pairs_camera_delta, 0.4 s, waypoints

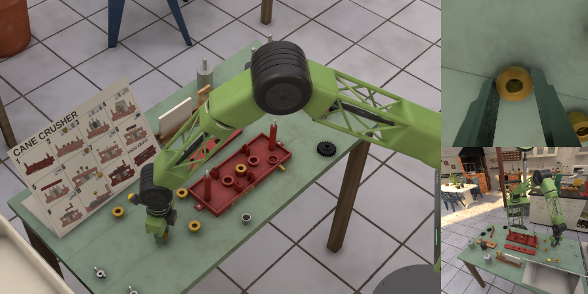R -166 259 1761, 0 67 74, 27 -72 64, 34. Base. Camera 1499, 1 -67 -74

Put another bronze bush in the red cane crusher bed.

position x=+0 y=-4 z=-4 grip=-12 | base forward=+0 left=+0 turn_left=+0.0
